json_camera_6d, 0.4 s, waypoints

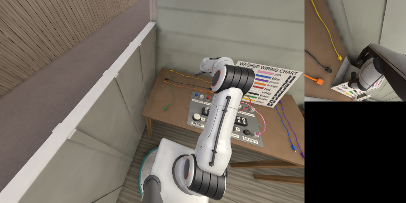R 598 -198 900, 67 61 42, 39 -77 51, 21, tips 24 37 155, 24 96 157, 9 62 105, -14 57 94, -31 56 84. Base. Head 22 56. Camera 751, 0 -55 -83
{"arm": {"position": [0.598, -0.198, 0.900], "rotation": [-0.631, 0.177, 0.755, 0.388, -0.771, 0.505], "gripper": 0.021, "thumb": [0.024, 0.037, 0.155], "index": [0.024, 0.096, 0.157], "middle": [0.009, 0.062, 0.105], "ring": [-0.014, 0.057, 0.094], "little": [-0.031, 0.056, 0.084]}, "base": [0.000, 0.000, 0.000], "head": [0.381, 0.984]}

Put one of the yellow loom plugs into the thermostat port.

{"arm": {"position": [0.620, -0.190, 0.984], "rotation": [-0.582, 0.197, 0.789, 0.423, -0.755, 0.501], "gripper": 0.021, "thumb": [0.024, 0.037, 0.155], "index": [0.024, 0.096, 0.156], "middle": [0.008, 0.062, 0.105], "ring": [-0.015, 0.057, 0.094], "little": [-0.030, 0.056, 0.084]}, "base": [0.000, 0.000, 0.000], "head": [0.381, 0.984]}
